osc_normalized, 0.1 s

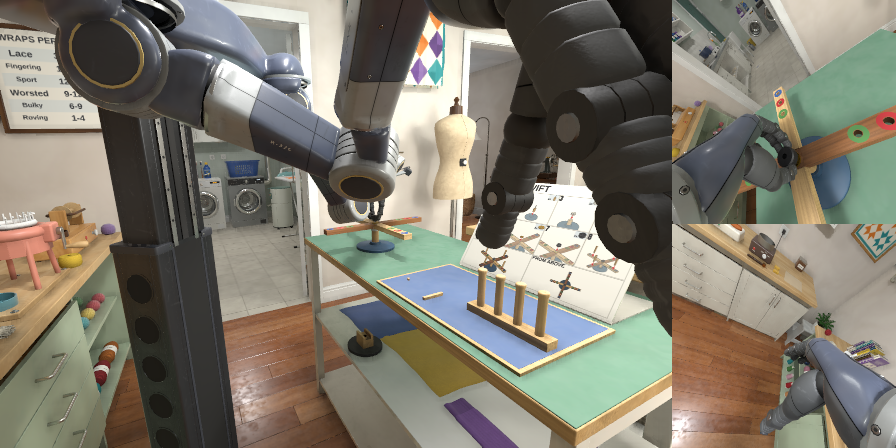R 468 -395 332, 2 1 -100, 41 -91 0, 96, tips 15 -12 123, 21 106 124, 4 106 125, -13 107 122, -28 104 102. L 218 681 128, 0 0 -100, 74 -67 0, 24, tips 16 -28 124, 24 -66 125, 6 -66 125, -10 -40 62, -21 -40 56. Base. Camera 409 -523 375, -27 94 -22, 96 27 -4

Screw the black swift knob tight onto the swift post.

[0.000, 0.000, 0.000, 0.000, 0.000, 0.000, -1.00, 0.000, 0.000, 0.000, 0.000, 0.000, 0.000, 0.000, 0.000, 0.000, 0.000, 0.000, 0.000, 0.000, 0.000, 0.000, -0.005, 0.002, 0.000, -0.002, 0.000, -0.314, 0.82, 0.000, 0.000, 0.000, 0.002, 0.006, 0.000, 0.000, 0.000, 0.000, 0.000, 0.000, -0.010, 0.000, 0.000, 0.000, 0.000, 0.000, 0.000]
